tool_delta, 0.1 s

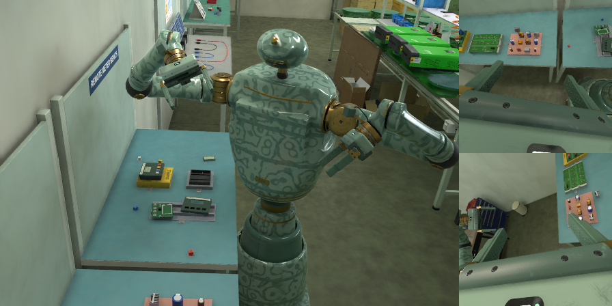R -87 453 1184, 39 50 -77, -90 39 -19, 110. L 289 574 1025, -72 67 -16, 6 30 95, 110. Base. Camera 1774, 2 47 88, 100 -5 0

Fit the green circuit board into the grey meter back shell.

R483484509519495516500 L500500500 B500500500
